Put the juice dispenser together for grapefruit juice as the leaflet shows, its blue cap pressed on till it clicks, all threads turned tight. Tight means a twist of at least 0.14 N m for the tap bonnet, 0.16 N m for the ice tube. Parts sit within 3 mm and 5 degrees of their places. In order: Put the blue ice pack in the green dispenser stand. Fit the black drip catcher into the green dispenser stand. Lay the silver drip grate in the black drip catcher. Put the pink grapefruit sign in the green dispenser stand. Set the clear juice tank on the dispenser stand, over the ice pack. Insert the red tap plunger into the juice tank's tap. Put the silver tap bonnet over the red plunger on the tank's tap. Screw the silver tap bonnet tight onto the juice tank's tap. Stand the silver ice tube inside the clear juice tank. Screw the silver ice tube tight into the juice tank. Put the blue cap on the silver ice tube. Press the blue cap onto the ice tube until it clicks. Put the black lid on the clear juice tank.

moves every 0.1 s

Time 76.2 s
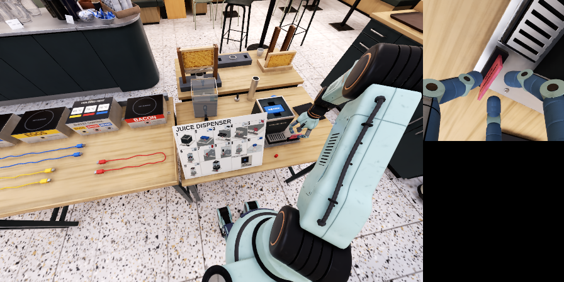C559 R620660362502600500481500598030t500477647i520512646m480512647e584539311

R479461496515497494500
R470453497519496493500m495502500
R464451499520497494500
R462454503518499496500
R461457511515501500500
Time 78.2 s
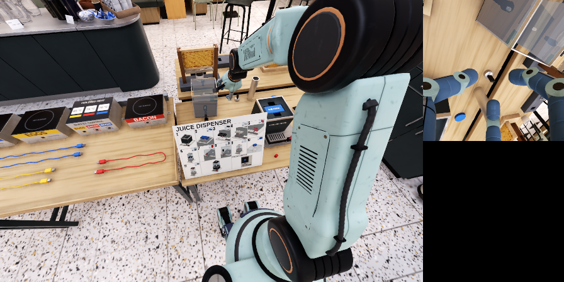C559 R517619399492589545493455589042t500471647i525514646m475514647e540517297

R441506514490499498500
R444506513489500497500
R455506511491500497500
R465505509494500498500
R479504506497500499500
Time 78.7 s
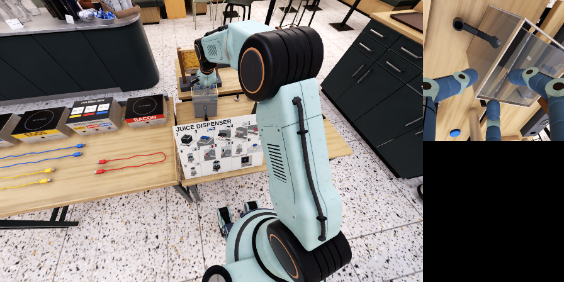C559 R494622404497595530491469595042t500471647i525515646m475514647e527532309

R487503503
hold
R499500501
hold
R500500500
R500501500
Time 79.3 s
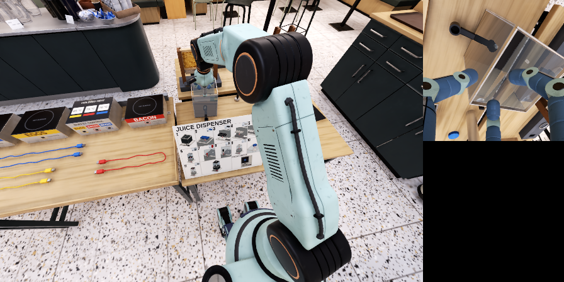C559 R491623405497595530491470595042t500471647i525515646m475514647e525535311

R500504501
R501509502
R501518502500500499500
R501526502
R501530502
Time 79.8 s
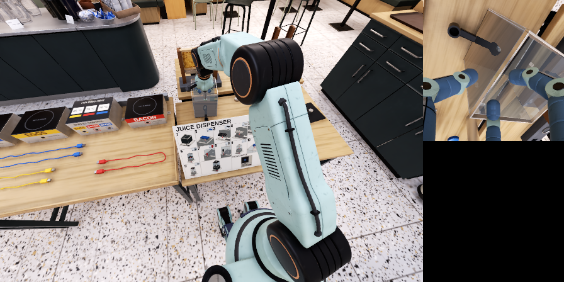C559 R491632406498595530491470595042t500471647i525515646m475514647e524538313

R501531502
R500527503
R500522504
R500514504
R500508502
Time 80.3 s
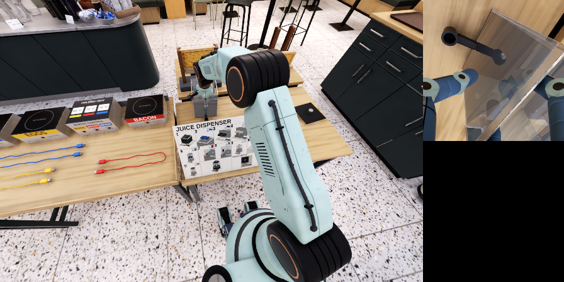C559 R491643408498596530491470595042t500471647i525515646m475514647e523544317

R500503501
hold
hold
Rt500505500i496498500m505497500
hold
Rt500505500i496498500m505497500
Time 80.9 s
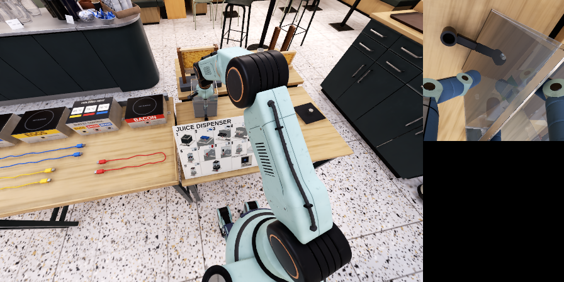C559 R491644408498595530491470595036t500474647i522513646m478513647e523545318

Rt500505500i496497500m505497500
Rt500505500i496497500m505497500
Rt500505500i496497500m505497500
Rt500505500i496498500m505497500
Rt500505500i496498500m505497500
